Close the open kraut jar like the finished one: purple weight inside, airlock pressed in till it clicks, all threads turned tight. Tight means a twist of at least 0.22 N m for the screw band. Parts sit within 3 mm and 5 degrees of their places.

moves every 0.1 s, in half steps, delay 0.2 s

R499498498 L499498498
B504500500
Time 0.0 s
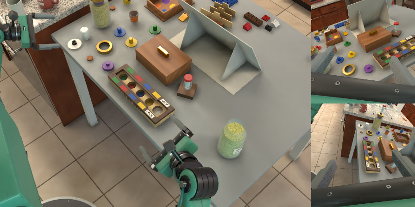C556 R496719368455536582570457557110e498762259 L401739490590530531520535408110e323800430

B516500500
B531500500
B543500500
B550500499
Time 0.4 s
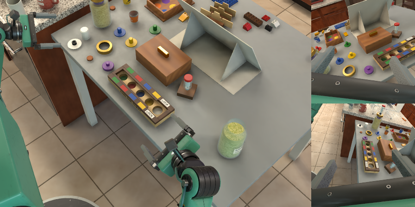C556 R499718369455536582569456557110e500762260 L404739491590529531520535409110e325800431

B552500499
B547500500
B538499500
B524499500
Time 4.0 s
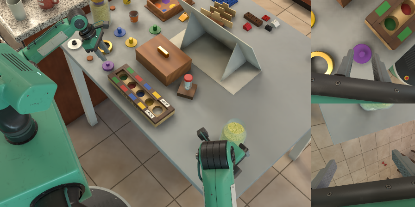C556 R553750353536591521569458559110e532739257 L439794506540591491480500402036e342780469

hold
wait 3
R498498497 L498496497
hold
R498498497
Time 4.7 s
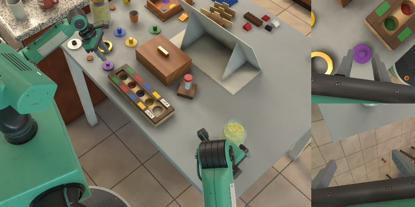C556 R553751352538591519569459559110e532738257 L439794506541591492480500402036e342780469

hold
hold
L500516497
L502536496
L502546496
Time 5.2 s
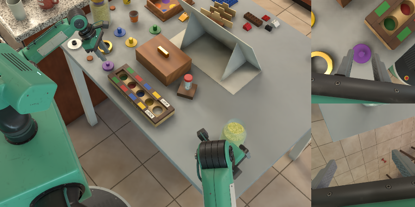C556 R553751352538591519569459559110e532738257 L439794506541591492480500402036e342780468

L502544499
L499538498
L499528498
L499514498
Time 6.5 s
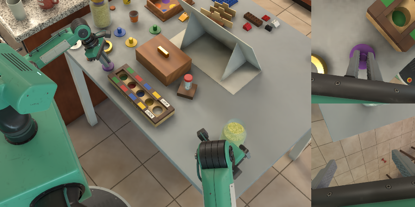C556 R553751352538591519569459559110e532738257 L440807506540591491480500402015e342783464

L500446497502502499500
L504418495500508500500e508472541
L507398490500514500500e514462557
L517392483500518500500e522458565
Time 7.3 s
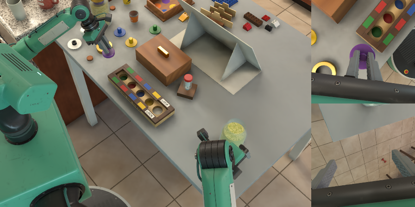C556 R553750352538591519569459559110e532738257 L445778501538591486464500407015e345772479

L582462426499520498500e567450562
L580472427499516498500e578466550
L580476430499514498500e594490538
L583480427499512498500e612518522
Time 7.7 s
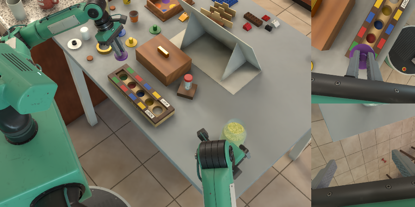C556 R553751352538591519569459559110e532738257 L459770489536591480452500412015e355758494

L589482426499512498500e629536508
L591484424500512497500
L588486424500514497500
L587486422499516498500
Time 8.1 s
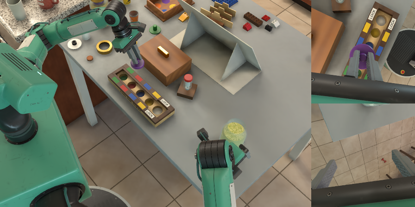C556 R553750352538591519569459559110e532738257 L479765472534591476443500418015e377759499

L585486423500516500500
L585488423500516500500
L585488423499516498500
L586488425499516498500
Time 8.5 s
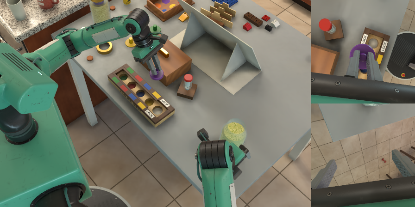C556 R553751352538591519569459559110e532738257 L498763456531591473434500425015e405765496

L585486426502516499500
L585486426502516499500
L585486426499516498500
L583488427499516498500
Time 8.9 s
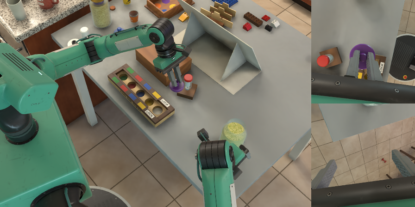C556 R553751352538591519569459559110e532738257 L517761441527591469425500434015e429765488

L583488427499516498500
L585488426500516497500
L584488429500516497500
L581488431499516498500
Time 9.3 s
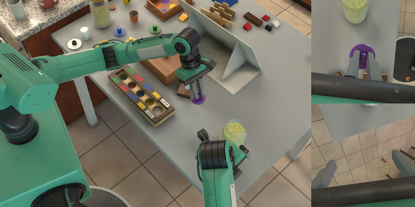C556 R554751352538591519569459559110e532738257 L535759425523591466418499443015e449761477

L575488436499514498500
L558490451499510498500
L538492467499508498500
L518496487
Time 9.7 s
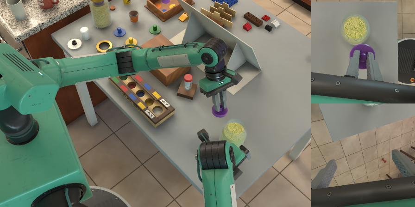C556 R554751352538591519569459559110e532738257 L552757410519591464412500453015e465754464

L503498498
hold
hold
hold
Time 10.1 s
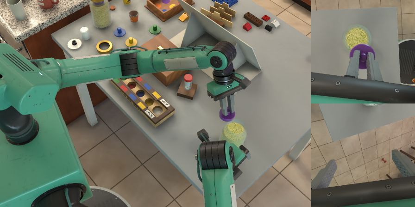C556 R553751352538591519569459559110e532738257 L556756407519591463411500455015e470751459

hold
L495498504
hold
hold
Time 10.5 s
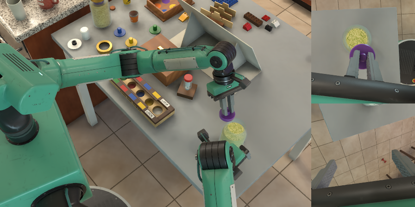C556 R554751352538591519569459559110e532738257 L556756407519591463411500455015e470751459

hold
L513500488
L528502474
R497498500 L538506467
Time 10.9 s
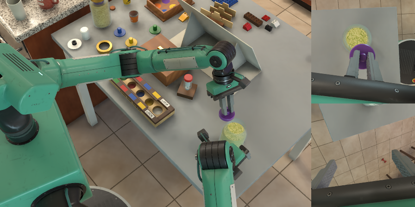C556 R554751352538591519569459559110e532738257 L556756408519591463411500455015e470751459

L535510470502500499500
L522516482e514490482
L507522493
L498530501
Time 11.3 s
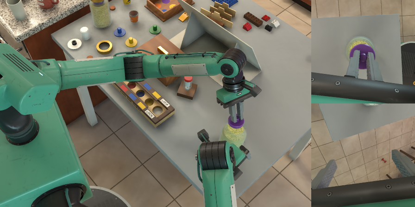C556 R554751352538591519569459559110e532738257 L564759401518591463411500455015e474749453

L497534502
L496542501
L497544500
L497536500
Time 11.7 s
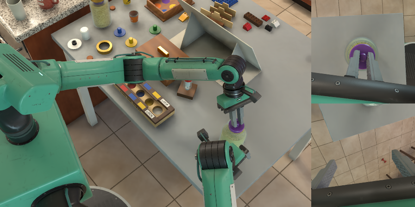C556 R553751352538591519569459559110e532738257 L564766401519591463411500455015e474751452

L497520502
L497508502
hold
hold
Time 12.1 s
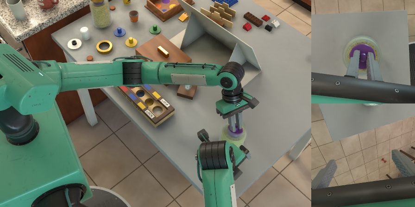C556 R554751352538591519569459559110e532738257 L564773401519591463411500455015e472755452

L497500500500500500510
L497500500500500500508
hold
hold
L496484501
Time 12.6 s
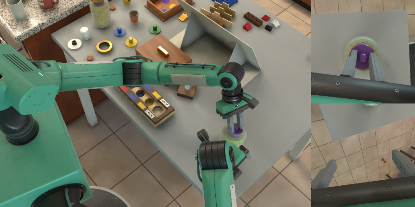C556 R553751352538591519569459559110e532738257 L564773401519591463411500455023e472755452

L496462501
L495442504
L490434507500502500500
L474444519500510500500
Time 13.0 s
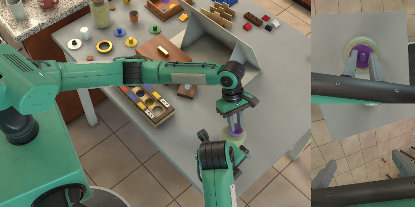C556 R553751352538591519569459559110e532738257 L564770401519591463411500455023e473754452

L448470538500524500500e482494540
L428492554500534500519e465508555
L417502563498538501500e456504569
L415504564498540501500e449484584
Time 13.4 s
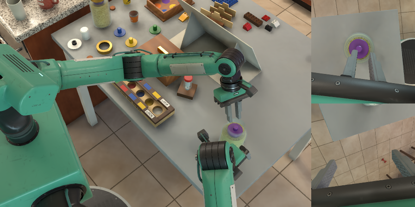C556 R554751352538591519569459559110e532738257 L559760404516591462407500462023e472750456

L414506565500542503500e446470589
L412506566500542503500e442466584
L414506565498540501500e442466577
L414504565498540501500e438466572
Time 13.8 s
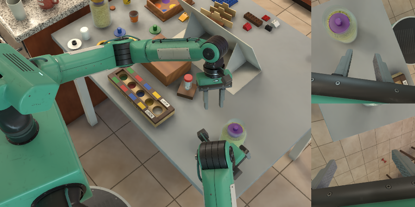C556 R553751352538591519569459559110e532738257 L542760417504591459401500490042e461748473

L414504565500540503500e438464565
L413504568500542503500e436458561
L413504568498540501500e437458556
L413506568498540501500e435462550
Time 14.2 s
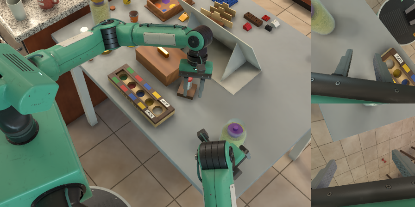C556 R553751352538591519569459559110e532738257 L527762429494591459401500515042e448741488

L416504565501540502500e439464542
L415504567501540502500e438454540
L415504567500540503500e437458536
L415504567498540501500e438460530
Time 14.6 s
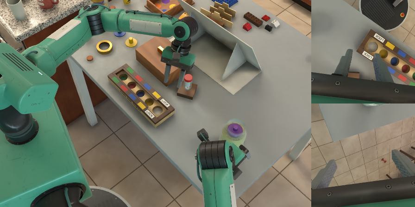C556 R553751352538591519569459559110e532738257 L510763443482591462410500543042e434733500

L416504565498540501500e436460527
L418504567500540500500e433464524
L418504564500540500500e437472519
L416504565501540502500e433470516
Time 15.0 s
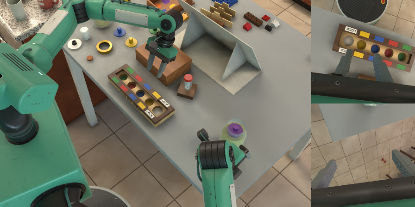C556 R553751352538591519569459559110e532738257 L490764459470591470429500570042e419724507

L418504567501540502500e435476512
L418502567501540502500e433486509
L416504568498540501500
L414506569498540501500
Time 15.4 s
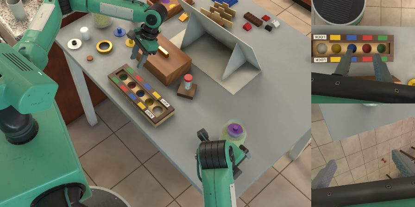C556 R553751352538591519569459559110e532738257 L475765471464591479448500586042e404718511

L416510571500540500500
L416510571501540502500
L419512566501540502500
L421514565501540502500
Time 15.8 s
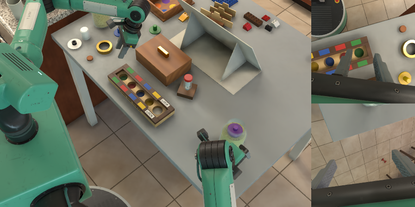C556 R553751352538591519569459559110e532738257 L455767488459591491479500598042e386717511

L423516563500540500500
L423518563500538500500
L424520562500538500500
L427524563500540500500
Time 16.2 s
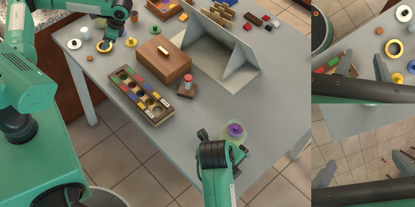C556 R553751352538591519569459559110e532738257 L439771503458591504508500600042e369716509

L427526563500542500500
L429528559501540502500
L431528558501540502500
L432532556500540500500
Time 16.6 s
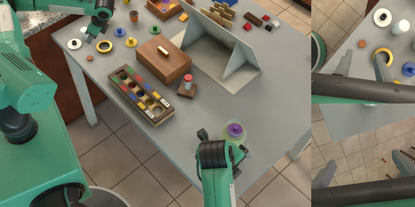C556 R553751352538591519569459559110e532738257 L423776517461591515536500593042e352714504

L434534555500540500500
L437536556500540500500e445492468
L438538555500540500500e452490468
L440538551500538500500e456486470
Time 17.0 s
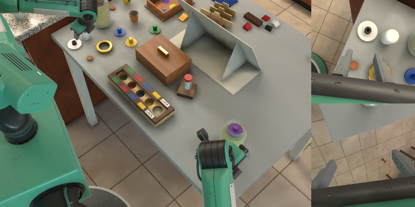C556 R553751352538591519569459559110e532738257 L411782528465590525558500581042e339710497

L442538547500536500500
L455532537502530499500
L466524527502522499500
L479514515500514500500
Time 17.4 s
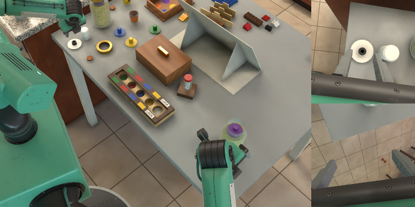C556 R553750352538591519569459559110e532738257 L396792541474590534581501559042e329708491

hold
L497498500
hold
hold
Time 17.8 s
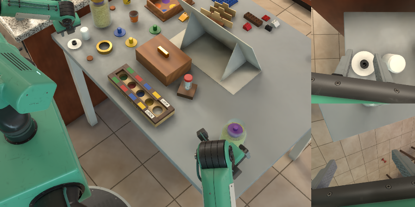C556 R553751352538591519569459559110e532738257 L392796545479590537587501549042e327706489

hold
hold
L501498494
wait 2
L500496497
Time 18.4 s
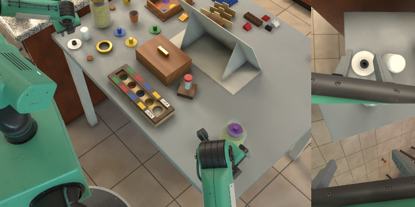C556 R553751352538591519569459559110e532738257 L392796545479590537587500549042e327706489

hold
L500498497
L507512493
L517528485
L520538483
L521542485
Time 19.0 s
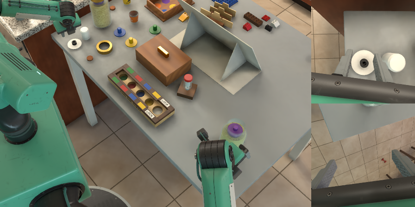C556 R553751352538591519569459559110e532738257 L392796545479590537587500549042e328706489

L512540489
L504532495
L499516496
hold
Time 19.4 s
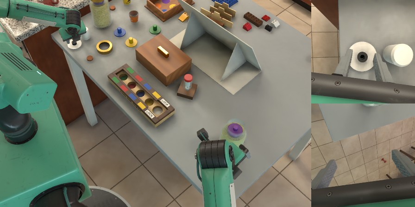C556 R553751352538591519569459559110e532738257 L396806542478590537587501549042e333708493

hold
L499498498
hold
hold
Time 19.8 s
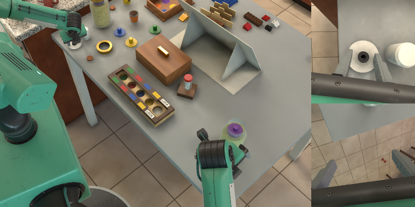C556 R553751352538591519569459559110e532738257 L396808541479590537587500549042e334708494

L499496498500500500460
L499496498500500500460
L500498497502500499467
L500498497
L502488496500502500500
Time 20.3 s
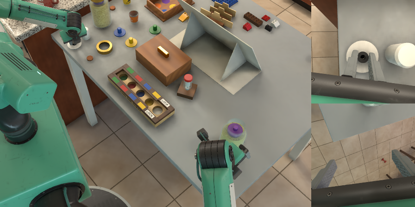C556 R553751352538591519569459559110e532738257 L396808542478590537587501549021e334708494

L507468493
L520450480500508500500e489502491
L543442461500520500500e490504493
L565442446500528500500e500506500
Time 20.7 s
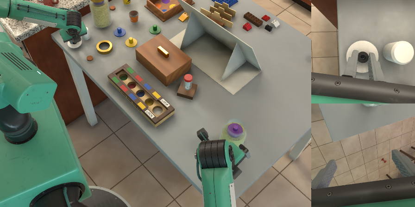C556 R553751352538591519569459560110e532738257 L398804541479590537588500548020e333708493

L577448437500532500500
L582454433500532500500
L582456433500532500500
L582458433500534500500
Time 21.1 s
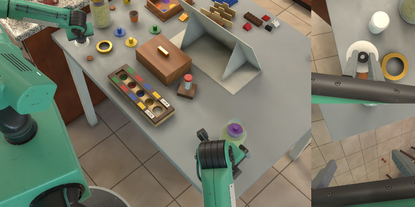C556 R553751352538591519569459559110e532738257 L412793529487590541596500529020e332708493

L584458432500536500500
L584458432499536498500
L586458431499536498500
L584462429500536500500
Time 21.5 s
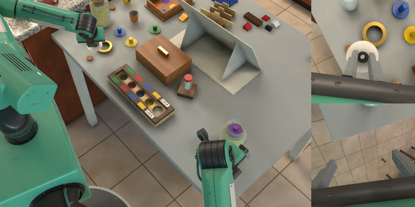C556 R553751352538591519569459559110e532738257 L429784516498590543600500505020e339711497

L584464429500536500500
L586466431500536500500
L586468428500536500500e588514533
L586472428500536500500e594510528
